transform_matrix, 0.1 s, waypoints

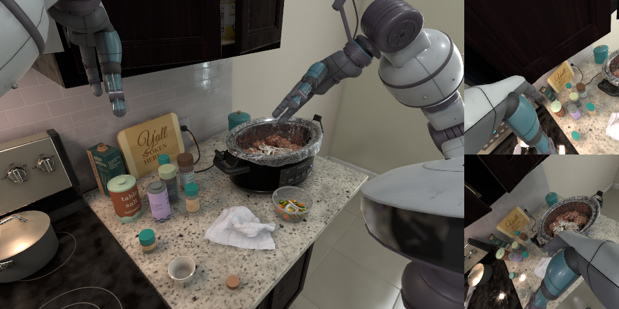R 555 -130 402, 4 80 -59, 74 -42 -52, 119, tips 21 -14 152, 30 130 154, 6 130 155. L 657 225 467, 0 0 -100, -100 0 0, 119, tips 21 14 152, 30 -130 154, 6 -130 154. Camera 136 278 620, 73 -45 -51, -52 -85 0
right matrix: 0.672 0.740 0.035 0.555 0.421 -0.421 0.803 -0.130 0.609 -0.525 -0.595 0.402; gripper: 0.119; thumb: 0.021 -0.014 0.152; index: 0.030 0.130 0.154; middle: 0.006 0.130 0.155
left matrix: 0.001 -1.000 -0.001 0.657 -1.000 -0.001 0.000 0.225 0.000 0.001 -1.000 0.467; gripper: 0.119; thumb: 0.021 0.014 0.152; index: 0.030 -0.130 0.154; middle: 0.006 -0.130 0.154

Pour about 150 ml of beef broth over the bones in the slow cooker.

right matrix: 0.665 0.745 0.055 0.593 0.414 -0.429 0.803 -0.092 0.622 -0.511 -0.594 0.391
left matrix: 0.001 -1.000 0.000 0.657 -1.000 -0.001 -0.001 0.224 0.001 0.000 -1.000 0.467
